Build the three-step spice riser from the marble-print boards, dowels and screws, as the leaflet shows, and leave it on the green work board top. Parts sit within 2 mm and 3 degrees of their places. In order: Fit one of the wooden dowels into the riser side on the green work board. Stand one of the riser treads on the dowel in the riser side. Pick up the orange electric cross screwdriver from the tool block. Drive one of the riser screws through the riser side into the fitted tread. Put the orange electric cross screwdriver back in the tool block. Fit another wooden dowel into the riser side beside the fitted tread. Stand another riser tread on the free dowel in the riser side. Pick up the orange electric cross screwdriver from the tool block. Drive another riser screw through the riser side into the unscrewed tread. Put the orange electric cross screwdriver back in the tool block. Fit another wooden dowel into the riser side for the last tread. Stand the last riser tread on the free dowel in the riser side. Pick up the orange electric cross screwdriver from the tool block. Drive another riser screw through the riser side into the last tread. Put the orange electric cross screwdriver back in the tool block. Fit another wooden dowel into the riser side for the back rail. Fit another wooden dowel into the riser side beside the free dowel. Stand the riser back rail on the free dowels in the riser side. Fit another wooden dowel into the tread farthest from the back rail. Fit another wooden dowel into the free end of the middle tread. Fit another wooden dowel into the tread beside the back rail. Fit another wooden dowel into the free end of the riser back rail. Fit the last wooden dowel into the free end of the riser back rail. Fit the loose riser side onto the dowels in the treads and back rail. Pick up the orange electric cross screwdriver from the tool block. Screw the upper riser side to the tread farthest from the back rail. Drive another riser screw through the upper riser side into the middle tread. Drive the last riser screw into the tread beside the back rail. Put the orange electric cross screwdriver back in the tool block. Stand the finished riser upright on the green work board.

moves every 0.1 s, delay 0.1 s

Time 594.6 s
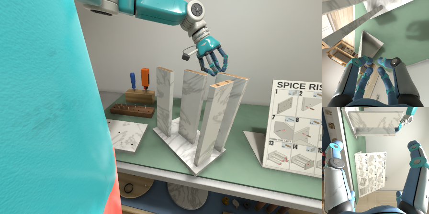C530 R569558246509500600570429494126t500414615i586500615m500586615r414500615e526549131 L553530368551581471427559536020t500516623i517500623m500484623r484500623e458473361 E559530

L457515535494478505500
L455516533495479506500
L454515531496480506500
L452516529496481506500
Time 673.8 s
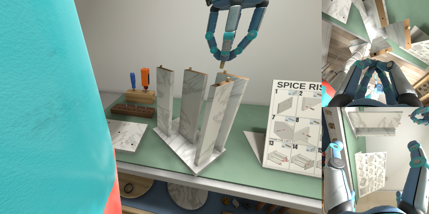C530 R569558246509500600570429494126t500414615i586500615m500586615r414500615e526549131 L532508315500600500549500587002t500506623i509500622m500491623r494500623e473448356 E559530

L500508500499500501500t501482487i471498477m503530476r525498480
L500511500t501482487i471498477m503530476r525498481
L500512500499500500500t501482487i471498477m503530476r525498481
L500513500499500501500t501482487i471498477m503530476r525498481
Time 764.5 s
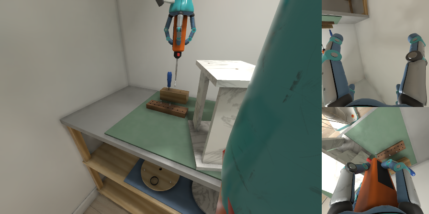C530 R518503375499600501522499598036t500477622i526500622m500526623r478500622e584457346 L383542203478502598428567483126t500586615i586500615m500414615r414500615e418490105 E445530

R498461506504515506500
R497451504504520509500
R498446503502524511500
R499445499500528512500
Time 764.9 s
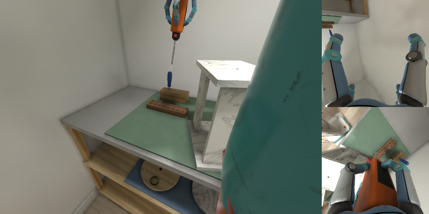C530 R516486377489599508546497589036t500477622i526500622m500526623r478500622e586453344 L383542203478502598428567483126t500586615i586500615m500414615r414500615e418490105 E445530

R500449495497529513500
R505455492495530511500
R511461488493532509500
R519472484491534505500
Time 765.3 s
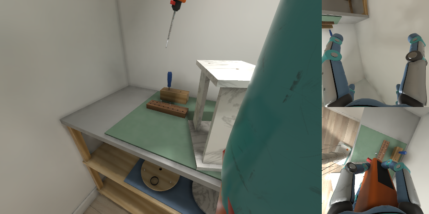C530 R517466375477597511579512560036t500477622i526500622m500526623r478500622e587448342 L383543203478502598428567483126t500586615i586500615m500414615r414500615e418490105 E445530

R527482480490535501500
R534495478490533496500
R538505478491531492500
R536512480491526490500
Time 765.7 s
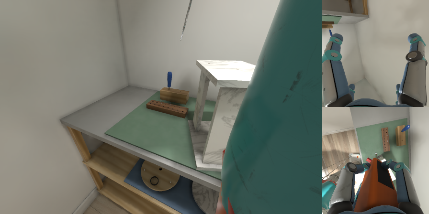C530 R529461367484598508598515512036t500477622i526500622m500526623r478500622e595434328 L383543203478502598428567483126t500586615i586500615m500414615r414500615e418490105 E445530

R531514482492520490500
R522512487495514491500
R515508491497509494500
R508503495498504497500
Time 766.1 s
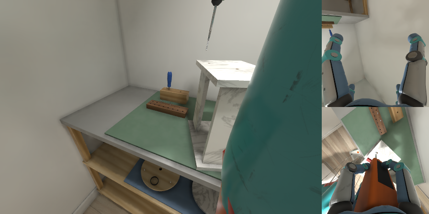C530 R541467360498600501599502484036t500477622i526500622m500526623r478500622e599427316 L383542203478502598428567483126t500586615i586500615m500414615r414500615e418490105 E445530

hold
hold
hold
hold
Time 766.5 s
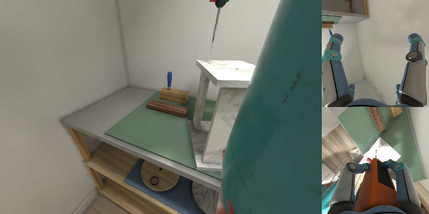C530 R543468359500600500598500482036t500477622i526500622m500526623r478500622e599426314 L383542203478502598428567483126t500586615i586500615m500414615r414500615e418490105 E445530

hold
R501501500
R501506500
R501510500
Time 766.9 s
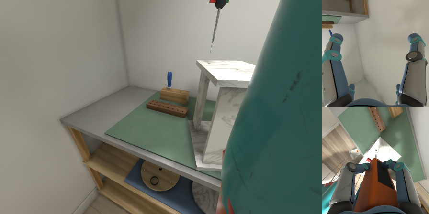C530 R543469359500600500598500482036t500477622i526500622m500526623r478500622e599426315 L383542203478502598428567483126t500586615i586500615m500414615r414500615e418490105 E445530

R501511500
R501510500
R501507500
hold
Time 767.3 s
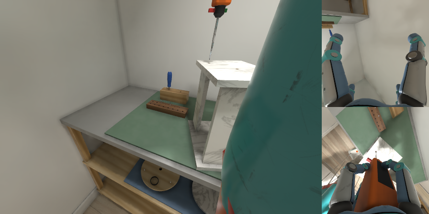C530 R543475359500600500598500482036t500477622i526500622m500526623r478500622e600426314 L383542203478502598428567483126t500586615i586500615m500414615r414500615e418490105 E445530

hold
hold
hold
R500499499
hold
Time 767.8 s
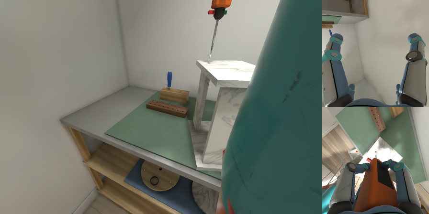C530 R543475359500600500598500482036t500477622i526500622m500526623r478500622e600426314 L383542203478502598428567483126t500586615i586500615m500414615r414500615e418490105 E445530

R501501500
R501503500
R500504499
R500503499
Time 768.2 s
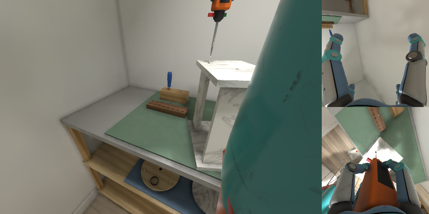C530 R543477359500600500598500482036t500477622i526500622m500526623r478500622e600426314 L383542203478502598428567483126t500586615i586500615m500414615r414500615e418490105 E445530

hold
hold
hold
R501501500
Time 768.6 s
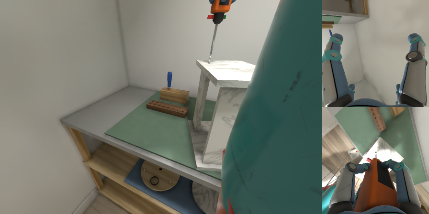C530 R543478359500600500598500482036t500477622i526500622m500526623r478500622e600427314 L383542203478502598428567483126t500586615i586500615m500414615r414500615e418490105 E445530

R500508500
R500512500
R500513500
R501513499
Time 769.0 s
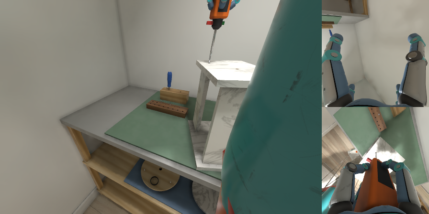C530 R543482359500600500598500482036t500477622i526500622m500526623r477500622e600427314 L383543203478502598428567483126t500586615i586500615m500414615r414500615e418490105 E445530

R501517500
R501518502
R501517503
R501516503
